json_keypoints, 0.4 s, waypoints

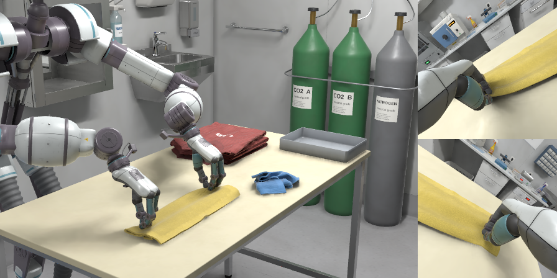R 799 -216 26, 4 -1 -100, 100 -3 4, 0, tips 19 53 152, 30 63 155, 6 61 154. L 777 131 26, 8 1 -100, -99 -7 -8, 0, tips 21 -46 153, 29 -67 154, 6 -64 154. Base. Camera 1883 -1396 764, -56 77 -29, 81 59 0
{"right": {"points": [794.3, -215.3, 146.2, 788.6, -216.2, 25.9, 808.5, -216.8, 26.6], "thumb": [19.4, 53.0, 152.4], "index": [29.9, 63.1, 154.7], "middle": [5.5, 60.9, 153.6]}, "left": {"points": [767.6, 129.9, 146.1, 767.5, 130.5, 25.7, 787.4, 131.8, 27.3], "thumb": [20.5, -46.1, 152.5], "index": [29.3, -67.4, 154.0], "middle": [6.1, -63.9, 154.4]}, "base": [0.0, 0.0, 0.000]}

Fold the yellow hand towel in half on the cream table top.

{"right": {"points": [839.9, -218.4, 145.2, 834.7, -219.2, 24.9, 854.7, -219.9, 25.7], "thumb": [23.3, 67.3, 146.6], "index": [29.7, 51.1, 150.0], "middle": [5.5, 57.5, 152.0]}, "left": {"points": [812.8, 126.9, 145.5, 813.1, 127.3, 25.1, 833.0, 128.6, 26.8], "thumb": [22.6, -61.1, 147.5], "index": [29.0, -59.0, 150.8], "middle": [6.5, -58.6, 152.1]}, "base": [0.0, 0.1, 0.000]}
